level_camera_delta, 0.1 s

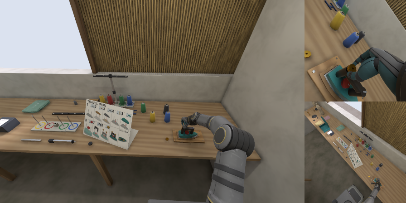R 239 672 592, 0 100 2, -22 -2 98, 11, tips 12 23 104, 13 55 105, 5 38 53. Base. Camera 1575, 0 59 81, 100 0 0

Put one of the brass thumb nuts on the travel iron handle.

R500501500500500500503t500495500i501505500m500500502 B500500500
